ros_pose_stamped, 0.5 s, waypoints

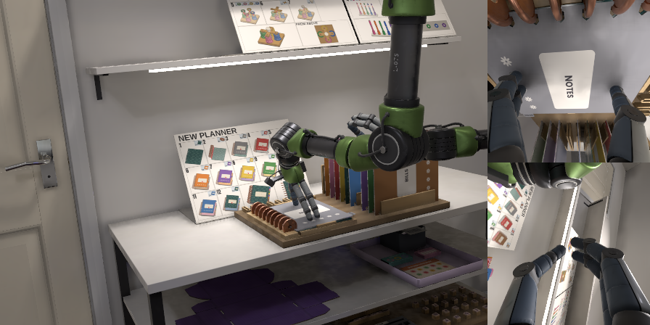R 375 133 1072, 74 54 41, -63 31 71, 7, tips 0 -13 146, 12 11 147, -12 11 146. L 488 241 833, -6 -25 -97, 98 -21 -1, 126, tips 0 74 146, 12 -76 145, -12 -74 146. Base. Camera -795 1016 1295, 89 -41 -21, -43 -90 -8
right_pose: {position: {x: 0.3751, y: 0.1327, z: 1.0716}, orientation: {x: 0.073, y: 0.537, z: 0.581, w: 0.607}}
right_gripper: {position: 0.0073}
right_thumb: {thumb_x: 0.0000, thumb_y: -0.0130, thumb_z: 0.1459}
right_index: {index_x: 0.0115, index_y: 0.0114, index_z: 0.1466}
right_middle: {middle_x: -0.0115, middle_y: 0.0113, middle_z: 0.1461}
left_pose: {position: {x: 0.4881, y: 0.2410, z: 0.8331}, orientation: {x: 0.772, y: 0.623, z: -0.101, w: 0.078}}
left_gripper: {position: 0.1261}
left_thumb: {thumb_x: 0.0000, thumb_y: 0.0742, thumb_z: 0.1458}
left_index: {index_x: 0.0115, index_y: -0.0761, index_z: 0.1454}
left_middle: {middle_x: -0.0115, middle_y: -0.0743, middle_z: 0.1463}
base: {forward: 0.0000, left: 0.0000, turn_left: 0.000}

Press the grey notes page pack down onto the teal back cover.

right_pose: {position: {x: 0.4269, y: 0.0507, z: 1.1338}, orientation: {x: -0.134, y: 0.522, z: 0.550, w: 0.638}}
right_gripper: {position: 0.0070}
right_thumb: {thumb_x: 0.0000, thumb_y: -0.0129, thumb_z: 0.1459}
right_index: {index_x: 0.0115, index_y: 0.0109, index_z: 0.1460}
right_middle: {middle_x: -0.0115, middle_y: 0.0106, middle_z: 0.1462}
left_pose: {position: {x: 0.4854, y: 0.2398, z: 0.8290}, orientation: {x: 0.772, y: 0.622, z: -0.110, w: 0.075}}
left_thumb: {thumb_x: 0.0000, thumb_y: 0.0762, thumb_z: 0.1448}
left_index: {index_x: 0.0115, index_y: -0.0713, index_z: 0.1476}
left_middle: {middle_x: -0.0115, middle_y: -0.0735, middle_z: 0.1463}
base: {forward: 0.0001, left: 0.0006, turn_left: 0.000}
